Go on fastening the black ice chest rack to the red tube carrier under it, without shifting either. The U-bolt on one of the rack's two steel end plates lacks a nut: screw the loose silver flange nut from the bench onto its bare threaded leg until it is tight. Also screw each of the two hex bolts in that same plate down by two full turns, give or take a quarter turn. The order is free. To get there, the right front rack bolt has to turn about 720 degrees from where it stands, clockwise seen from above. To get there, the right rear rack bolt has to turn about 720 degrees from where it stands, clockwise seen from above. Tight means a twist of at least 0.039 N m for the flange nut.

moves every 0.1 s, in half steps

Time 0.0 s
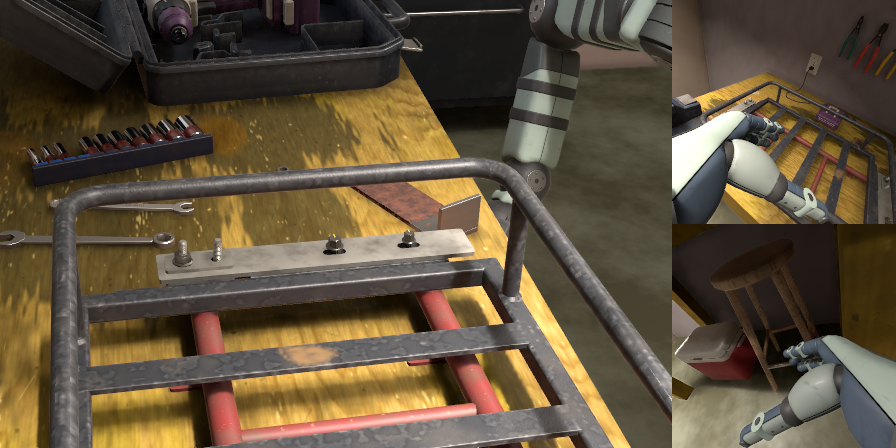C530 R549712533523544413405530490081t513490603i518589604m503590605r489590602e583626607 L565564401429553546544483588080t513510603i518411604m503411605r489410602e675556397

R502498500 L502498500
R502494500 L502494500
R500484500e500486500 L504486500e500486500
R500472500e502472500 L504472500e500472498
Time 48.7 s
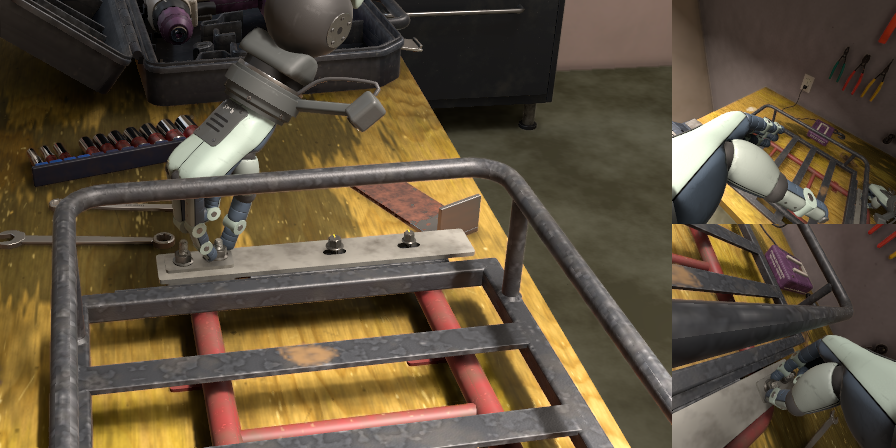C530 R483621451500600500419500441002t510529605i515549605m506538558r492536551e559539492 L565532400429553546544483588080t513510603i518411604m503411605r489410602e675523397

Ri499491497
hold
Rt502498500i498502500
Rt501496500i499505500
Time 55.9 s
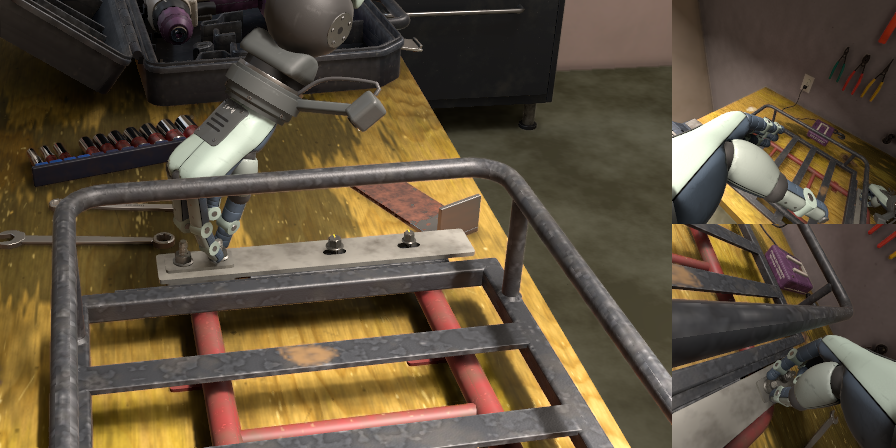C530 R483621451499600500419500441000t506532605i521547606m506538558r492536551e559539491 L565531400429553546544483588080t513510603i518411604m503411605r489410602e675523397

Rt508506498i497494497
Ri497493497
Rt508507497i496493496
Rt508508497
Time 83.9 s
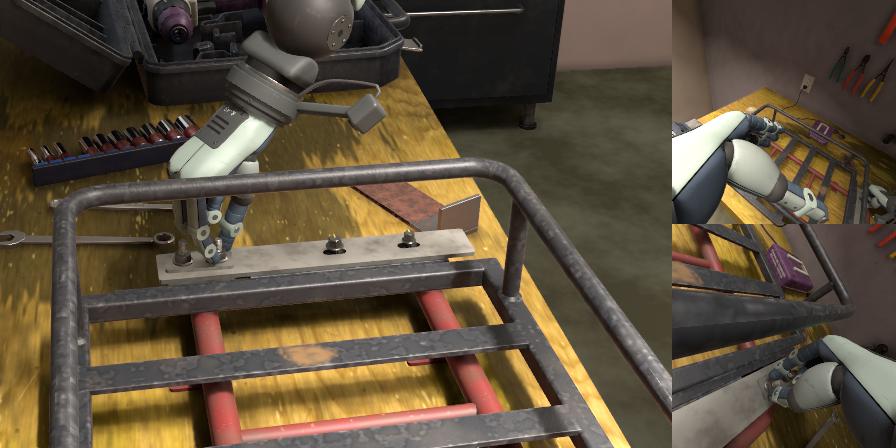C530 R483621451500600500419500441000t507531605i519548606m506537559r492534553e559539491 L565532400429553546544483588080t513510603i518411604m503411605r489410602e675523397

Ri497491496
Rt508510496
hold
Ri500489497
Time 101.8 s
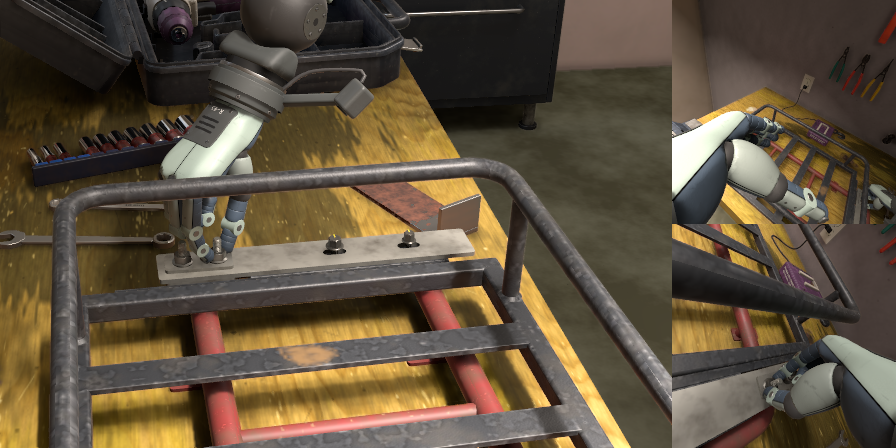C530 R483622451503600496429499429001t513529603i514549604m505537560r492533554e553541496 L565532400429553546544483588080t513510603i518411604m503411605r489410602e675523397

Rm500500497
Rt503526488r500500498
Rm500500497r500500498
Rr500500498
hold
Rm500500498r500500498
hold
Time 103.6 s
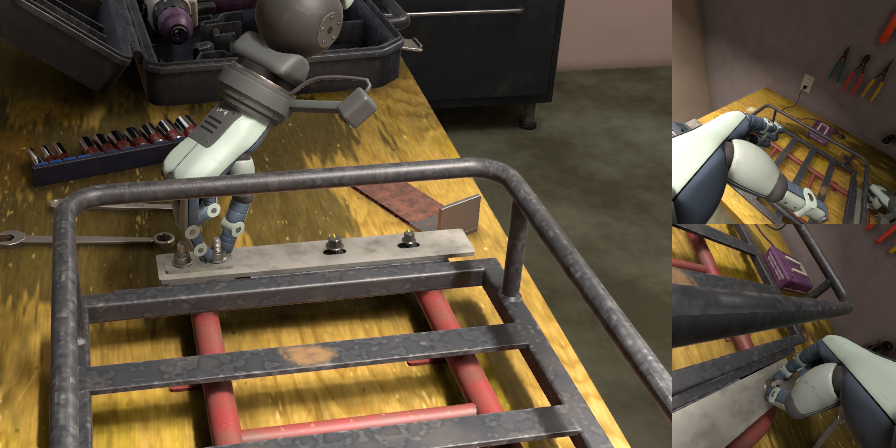C530 R483622451503600496418500443001t511529603i514548604m505538553r492535547e557539493 L565532400429553546544483588080t513510603i518411604m503411605r489410602e675523397

R500498504500520500500t507526487r500501500
R502498504500520500500
R502500502500520500500
R502500502500518500500
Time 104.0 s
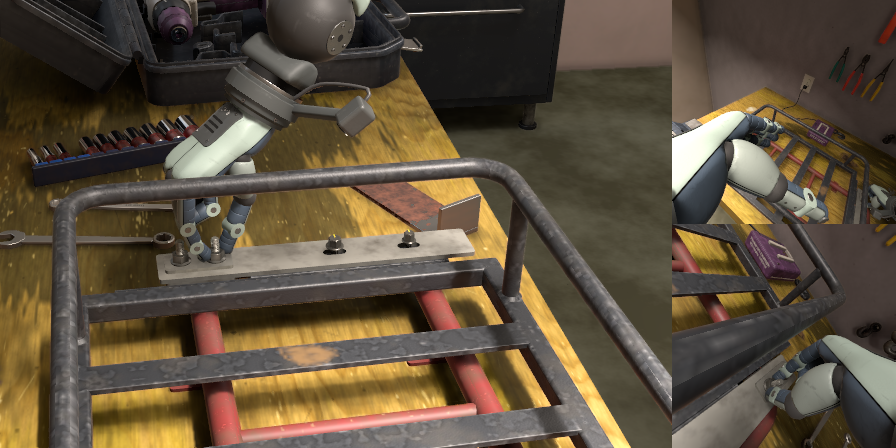C530 R483622451502600495410500456001t511530603i514549604m505538553r492536547e559539491 L565532400429553546544483588080t513510603i518411604m503411605r489410602e675523397

R502498504500512500500
hold
hold
hold
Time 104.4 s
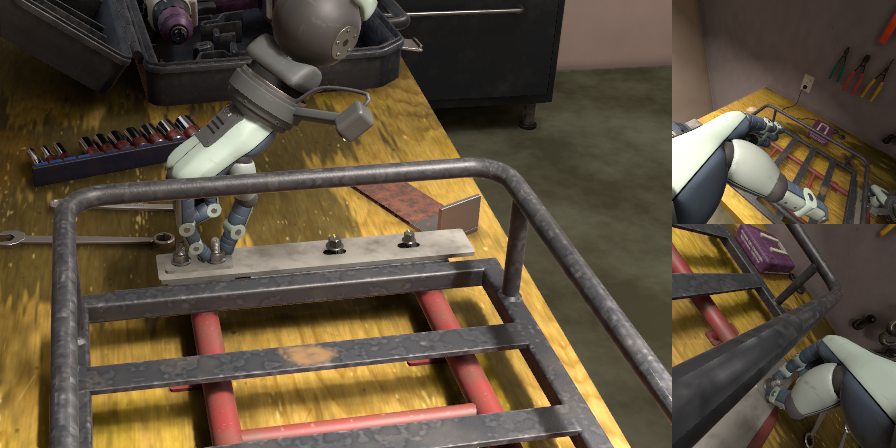C530 R483622451502600495408500461001t511530603i514549604m505538553r492536547e560538491 L565532400429553546544483588080t513510603i518411604m503411605r489410602e675523397

hold
hold
R500498506
hold
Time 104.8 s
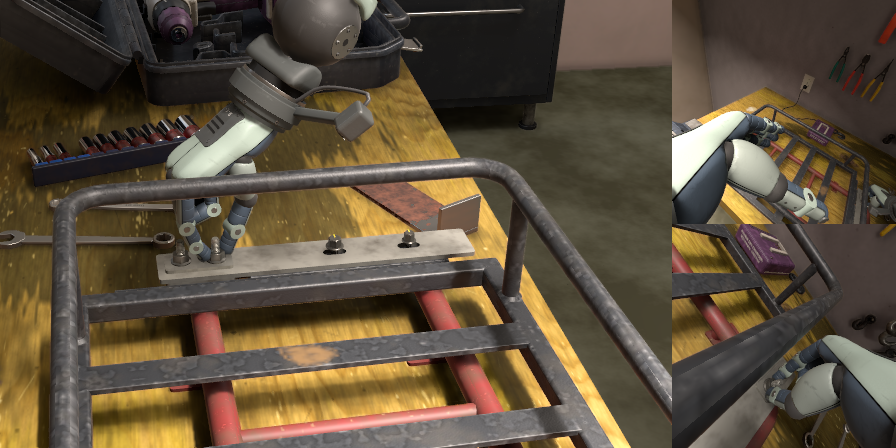C530 R483622451502600495408500461001t511530603i514549604m505538553r492536547e560538491 L565532400429553546544483588080t513510603i518411604m503411605r489410602e675523397

Rt508526487
hold
hold
R502498504498506500500
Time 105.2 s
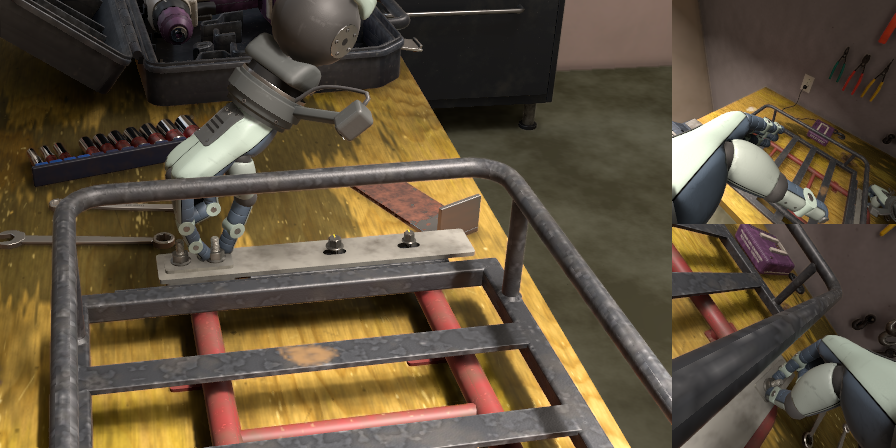C530 R482622451502600495408500461001t511530603i514549604m505538553r492536547e560538491 L565532400429553546544483588080t513510603i518411604m503411605r489410602e675523397

R502498504496514500500
R502500504496516500500
R502500506498514498500e496500504
R502498506498510498500t509526487
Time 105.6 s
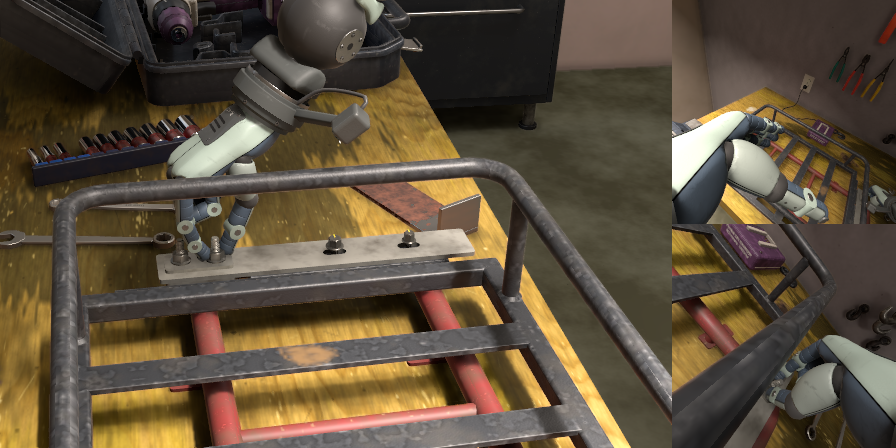C530 R483622451502600493404500470001t510530603i514549605m505538553r492536547e561538490 L565532400429553546544483588080t513510603i518411604m503411605r489410602e675523397

hold
hold
hold
Rt506514495i502487495
Rt500499500i500499500
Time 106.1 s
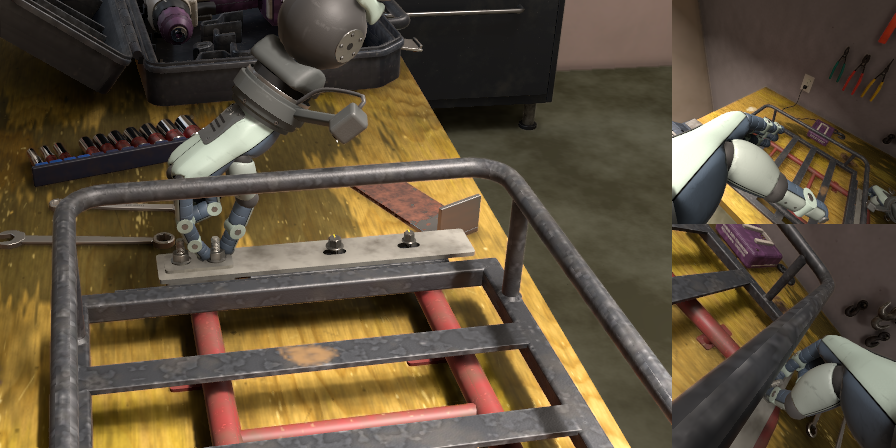C530 R483622451502600492404500472002t510529603i515549605m505538553r492536547e560537491 L565532400429553546544483588080t513510603i518411604m503411605r489410602e675523397

Ri499500500
Ri499501500
Rt501500500
Rt501499500i500501500
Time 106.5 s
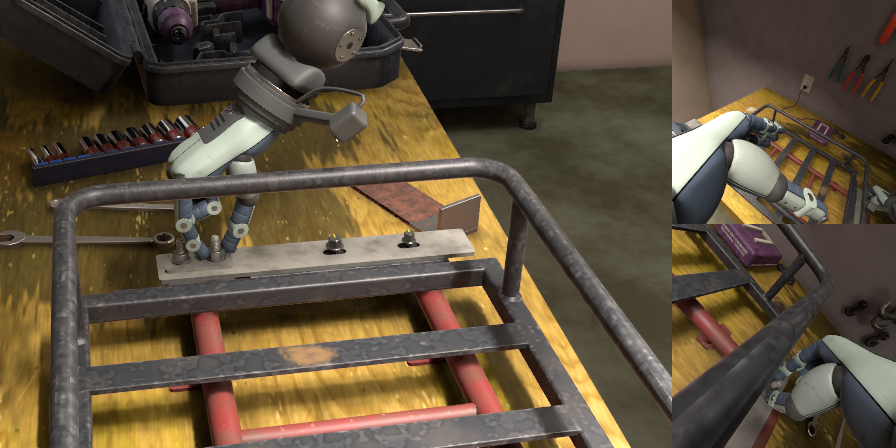C530 R483621451502600492404500472004t509527604i514550605m505538553r492536547e560537491 L565532400429553546544483588080t513510603i518411604m503411605r489410602e675523397

Rt501497500i500503500
Ri500504499
hold
hold
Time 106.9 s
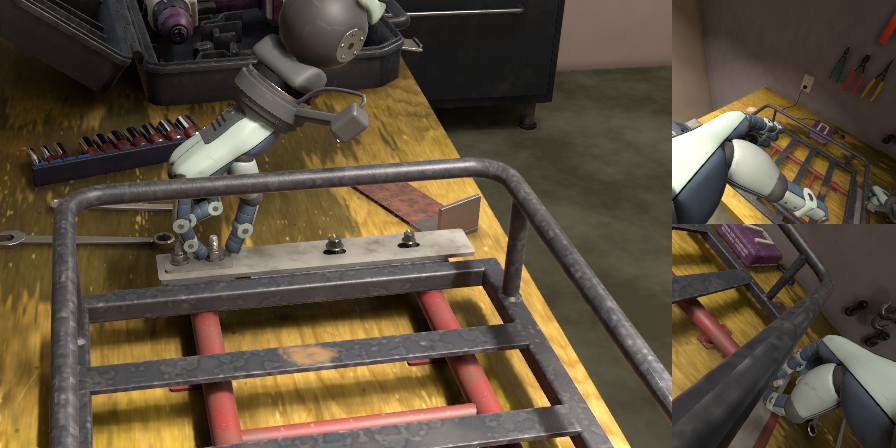C530 R483622451502600492404500472008t510525603i514553604m505538553r492536547e560537491 L565532400429553546544483588080t513510603i518411604m503411605r489410602e675523397

Ri499503501
Ri499503501
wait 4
R498500504502488502500t503504500i500498500m500498509r500498508
R498498504504478502500t504514496i501489496m500498507r500498506
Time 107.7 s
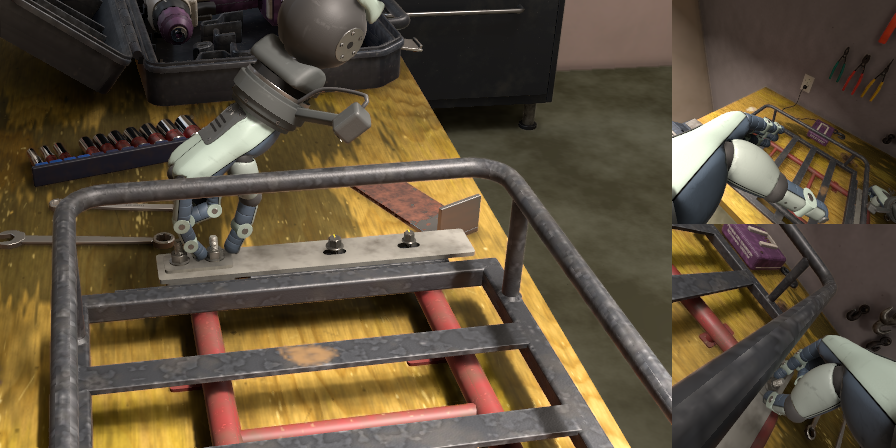C530 R483622451502600493406499466005t512527603i514552604m505536557r492535551e560538491 L565532400429553546544483588080t513510603i518411604m503411605r489410602e675523397

R500498504504472502500t504522492i503480492m500499503r500499503
R500498502504468502500t500495501i498504501m500500503r500499503
R502498500504468502500t500493502i497506502
R502498500506470502500t500499501i496502500
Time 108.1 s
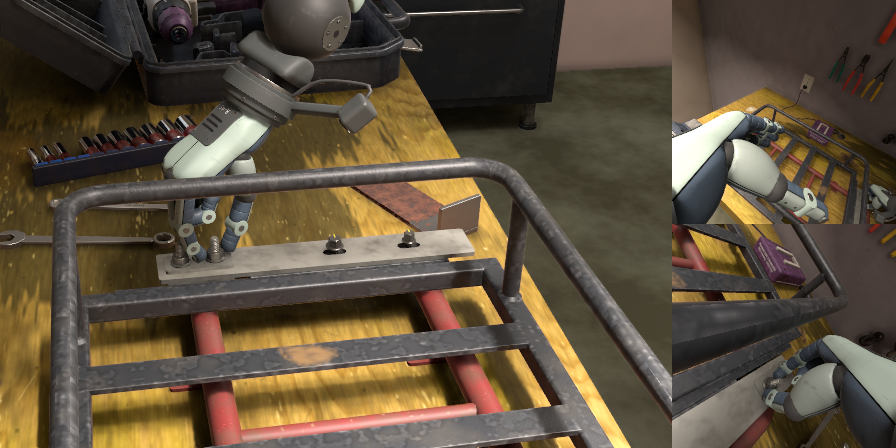C530 R482621451501600497416499446007t513525604i514554605m505536561r492533555e558538493 L565531400429553546544483588080t513510603i518411604m503411605r489410602e675523397

R502498502506472502500t501507498i500493498m500501499r500501499
R502500502504476502500t500499500i499501500m500501501r500500501
R502498502500486502500i499503501r500500501
R502498502t500495501i499504501
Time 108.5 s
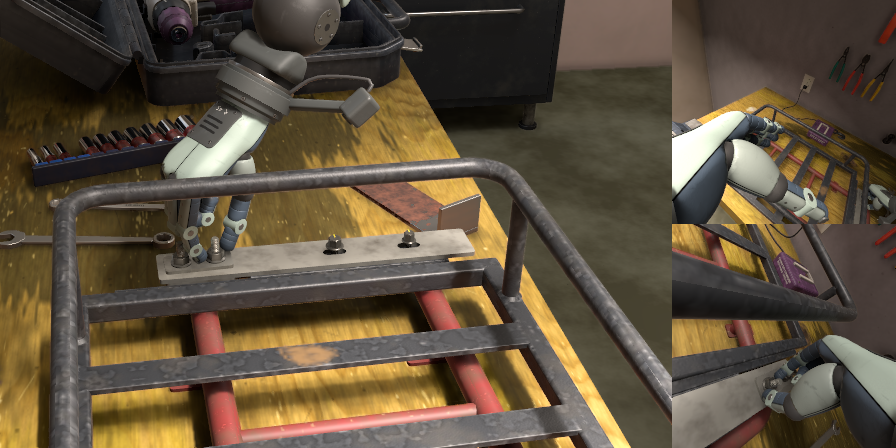C530 R482621451500600500425499434008t513525604i513554605m505537562r492534555e556539495 L565532400429553546544483588080t513510603i518411604m503411605r489410602e675523397

hold
Rt500499500
hold
Ri500499500
hold
R502500500
hold
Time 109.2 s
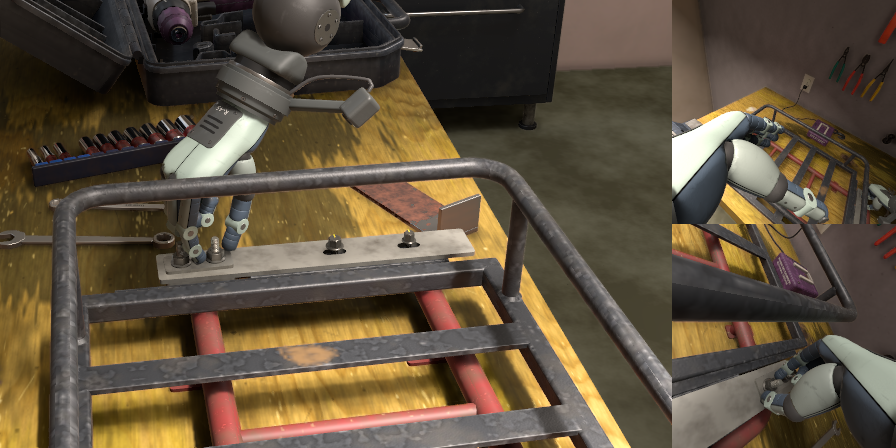C530 R482621451500600499425499434009t513524604i513554605m505537562r492534555e556539495 L565531400429553546544483588080t513510603i518411604m503411605r489410602e675523397

R502500502
hold
hold
R502500502
R504500502i500501500
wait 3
Rt500502500i500496500
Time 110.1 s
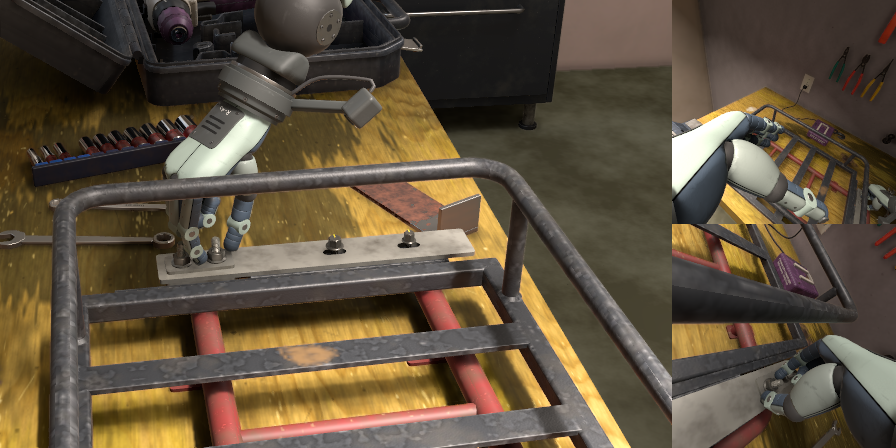C530 R483621451500600500425499434010t513524604i513555605m505537563r492534555e556539494 L565532400429553546544483588080t513510603i518411604m503411605r489410602e675523397

Rt500504500i500495500
Ri501495500
Rt500503500i501494500
Rt500503500i501494500
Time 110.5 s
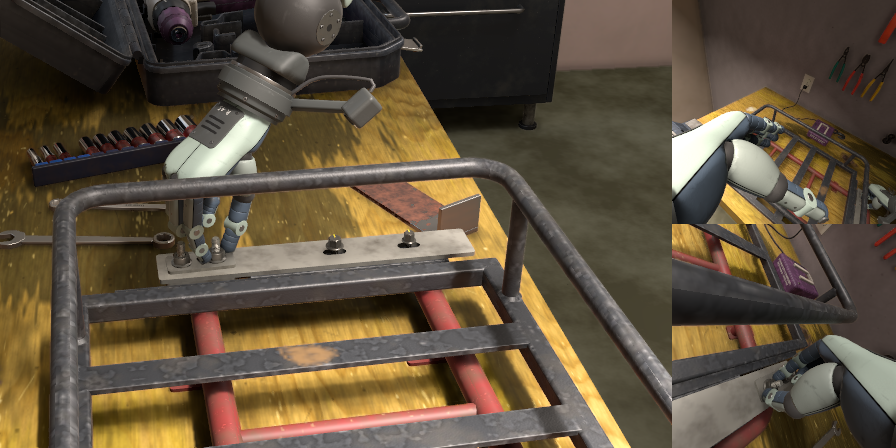C530 R483621451499600499425499434004t513527604i513550606m505537563r492534555e556539494 L565532400429553546544483588080t513510603i518411604m503411605r489410602e675523397

Rt499500500i500497499
Rt500505498i501494497m500500499r500500499
Rt501510497i502489496m500500497r500500497
Rt501513496i502488495
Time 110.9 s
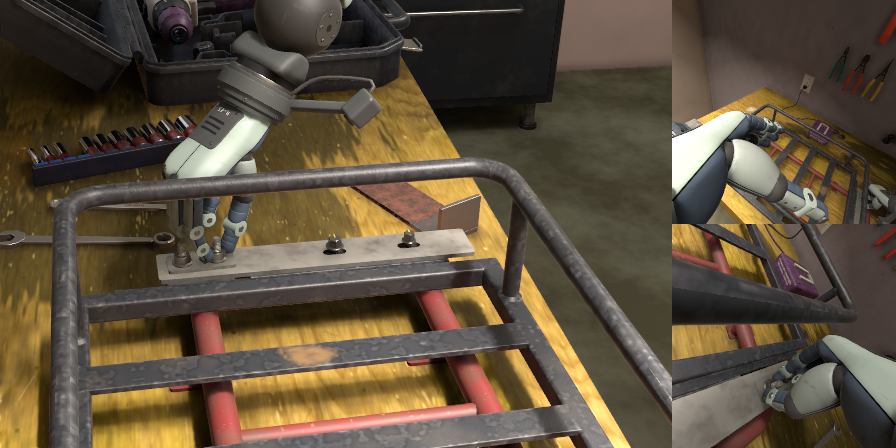C530 R483622451500600500425499434003t513527604i513549605m505537561r492534554e556539494 L565532400429553546544483588080t513510603i518411604m503411605r489410602e675523397

Rm500500497
Ri502488495m500500497r500500498
Ri502488496r500500498
Rm500500497r500500498
hold
Rt502512496m500500498r500500498
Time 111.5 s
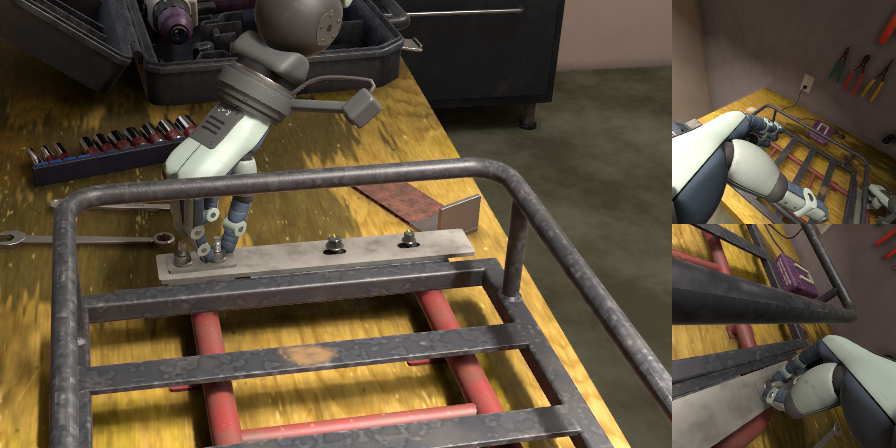C530 R483621451500600500425499434002t513528604i513548605m506537556r492534550e556539494 L565531400429553546544483588080t513510603i518411604m503411605r489410602e675523397

Rm500500498
hold
Rm500500498r500501498
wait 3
Rr499501499
hold
hold
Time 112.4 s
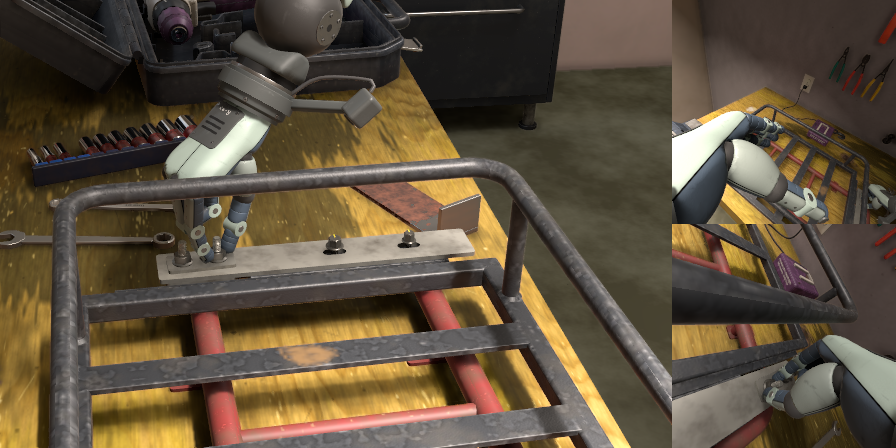C530 R483621451500600500425499434002t513528604i513548605m506537553r491536547e556539494 L565532400429553546544483588080t513510603i518411604m503411605r489410602e675523397

Rt501507498i501494498m500500501r500499501
Rt500496500i500504500m500500502r501499502
Rt499495500i501505500r501499503
Rt495497500i504503500m500500502
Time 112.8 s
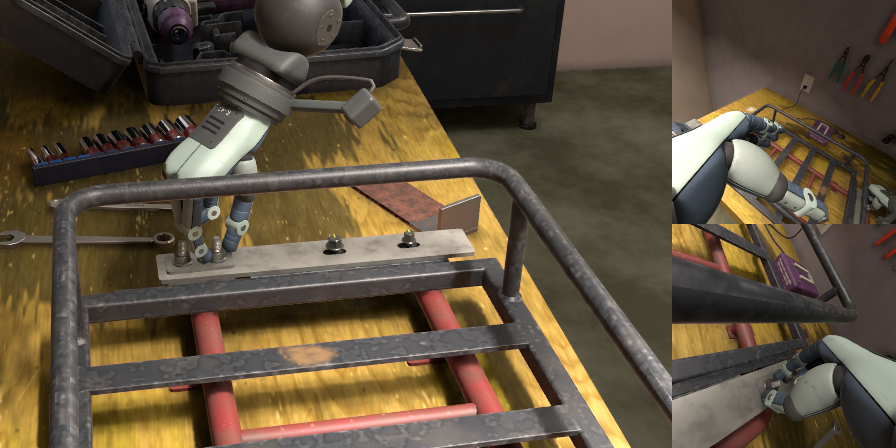C530 R483622451500600500425499434007t512524604i514552605m506537555r492534549e556539494 L565532400429553546544483588080t513510603i518411604m503411605r489410602e675523397

Rt491501500i508500500m500500502r500500502
Rt490504500i509496500m500500502
Rt494506500i507495500r500500501
Rt501508500i501492499m500500501r500500501
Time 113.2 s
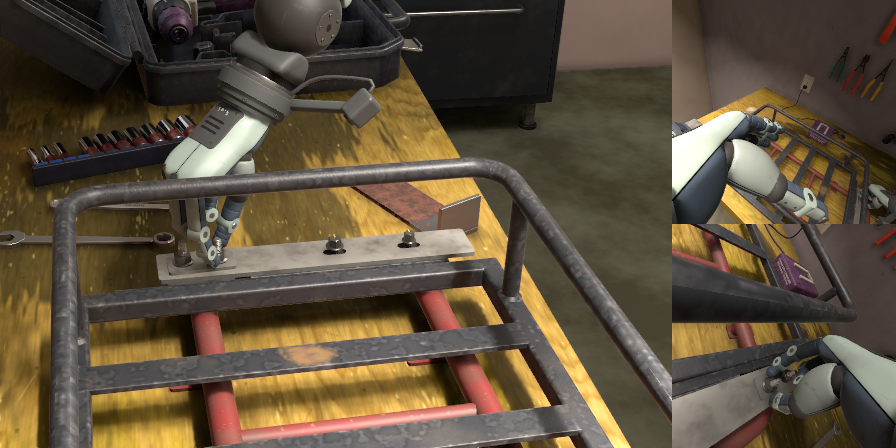C530 R483622451500600500425499434002t503528604i524548605m506537557r492534550e556539494 L565532400429553546544483588080t513510603i518411604m503411605r489410602e675523397

Rt507511498i495489497m500500501
Rt510513497i493486495r500500501
Rt511507499i495490497m500500501
Rt512507499i497491497
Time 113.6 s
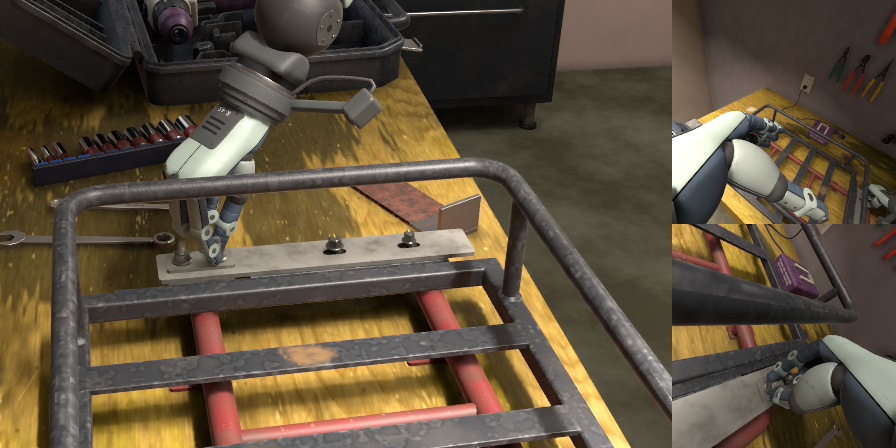C530 R483622451500600499425499434000t505532604i520545606m506537558r492534551e556539494 L565532400429553546544483588080t513510603i518411604m503411605r489410602e675523397

Rt512508498
Rt511510497i497490495
Rt511511496i497489494
Rt511511495i497488494r500499501
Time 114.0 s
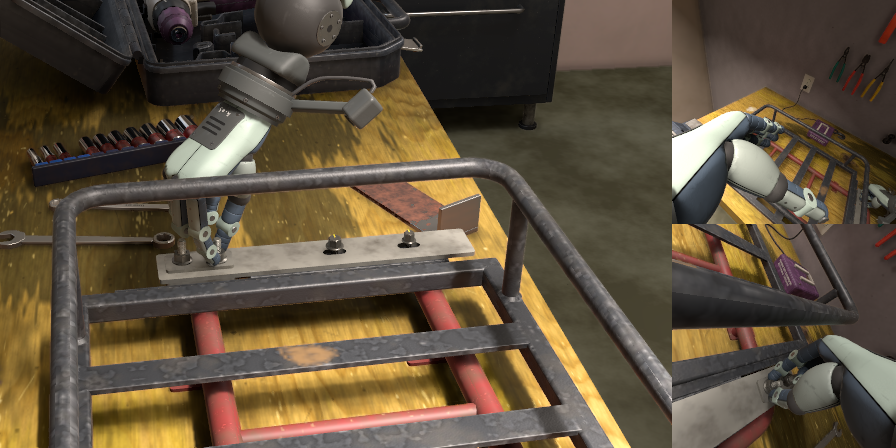C530 R483622450500600499425499434000t506531604i519547605m506537559r492534552e556539494 L565532400429553546544483588080t513510603i518411604m503411605r489410602e675523397

Rt511512495i497487494
hold
Ri499487495m500500501
Rt509497501i498502500
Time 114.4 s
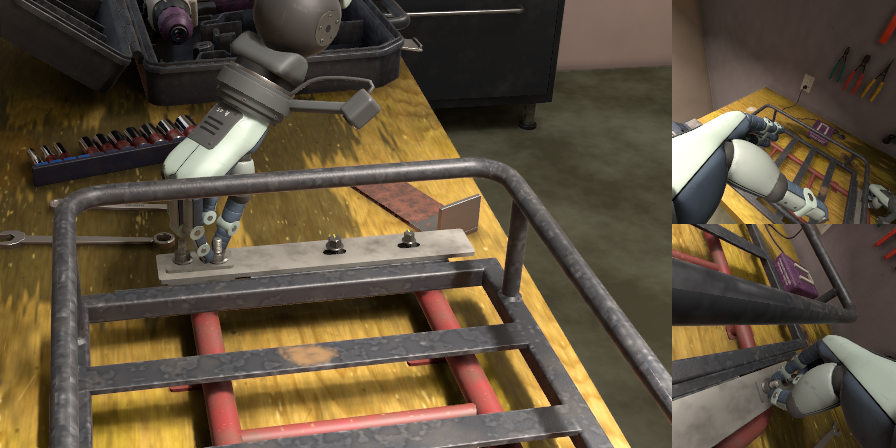C530 R482622451499600500425499434000t508530603i514547605m506537559r492533552e556539495 L565532400429553546544483588080t513510603i518411604m503411605r489410602e675523397

Rt507494501i499505500
Rt505493501
Rt500496500i502504500
Rt494499500i507501500
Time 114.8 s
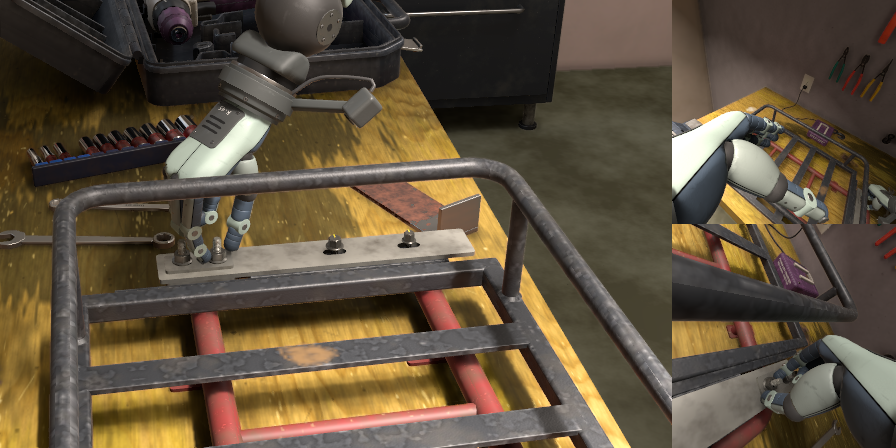C530 R483622451500600500425499434008t512524604i514553605m506537560r492533552e556539495 L565531400429553546544483588080t513510603i518411604m503411605r489410602e675523397

Rt490503500i510497500
Rt491505500i509495500
Rt497507500i503493500
Rt505510499i497490498
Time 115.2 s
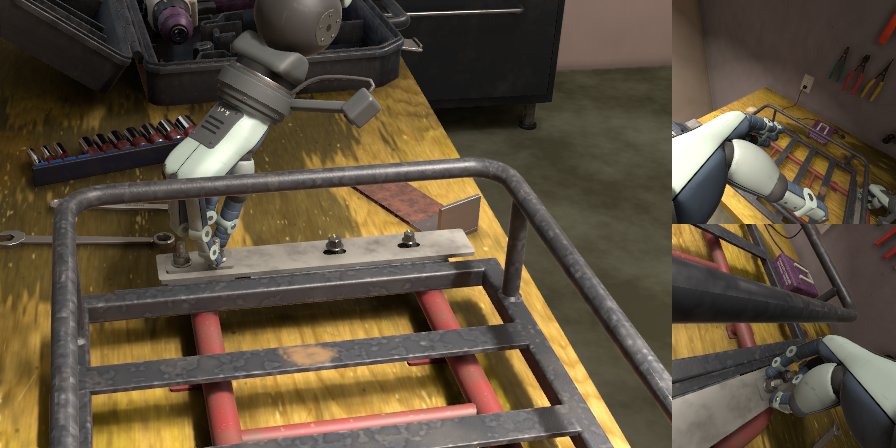C530 R483621451500600499425499434000t503529604i524547605m506537560r492533552e556539495 L565532400429553546544483588080t513510603i518411604m503411605r489410602e675523397

Rt510513498i494486496
Rt512508498i495490496
Rt511508498
Ri495491496
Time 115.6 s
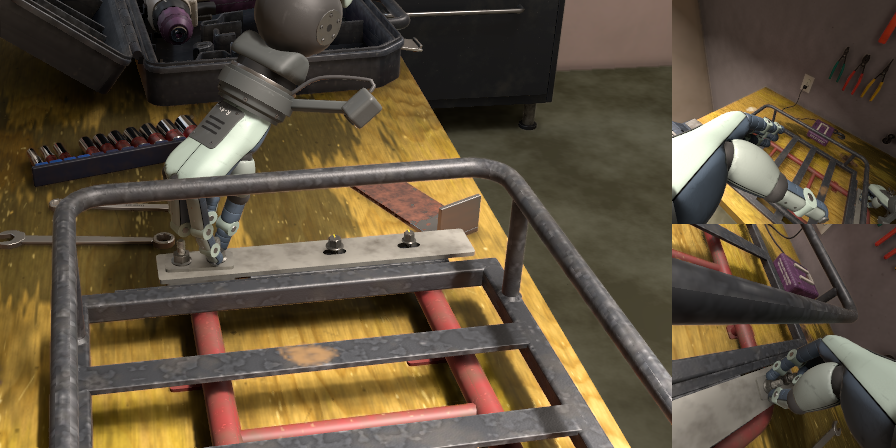C530 R483621451500600499425499434000t507531604i521546606m506537560r492533552e556539494 L565532400429553546544483588080t513510603i518411604m503411605r489410602e675523397

Rt510510497i496490495
Rt510510496i496489495
Rt511511496
Rt511512495
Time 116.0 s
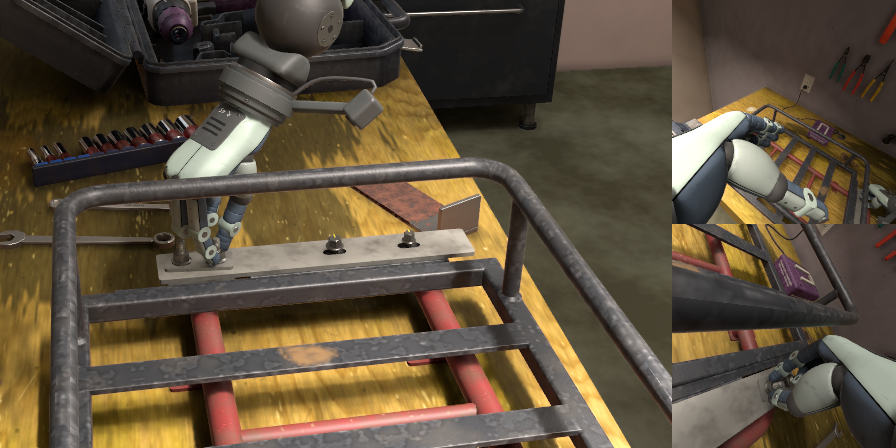C530 R483621450500600499425499434000t506530604i517547606m506537560r492533552e556539494 L565532400429553546544483588080t513510603i518411604m503411605r489410602e675523397

hold
Ri499487495
Rt508512496i499488495
R497500508t508506498i498494497
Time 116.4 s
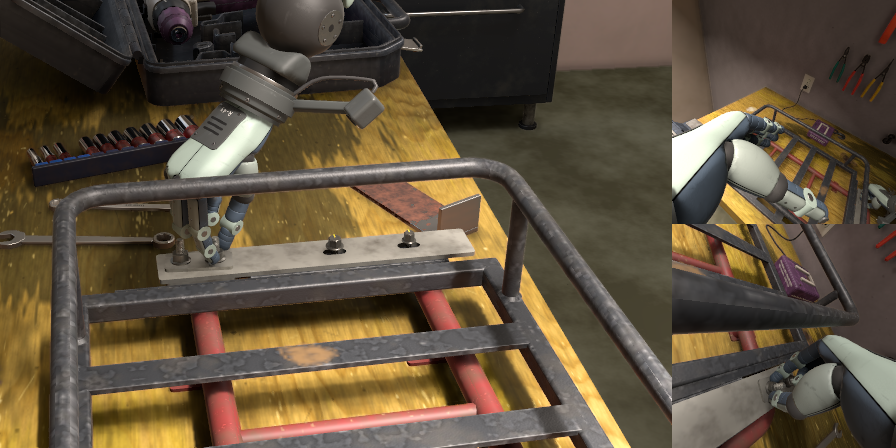C530 R483621450500600499425499434000t506529603i515546605m506537560r492533552e556539494 L565531400429553546544483588080t513510603i518411604m503411605r489410602e675523397

Rt508498500i497503499
Rt508494501i498507500
Rt505495501
hold
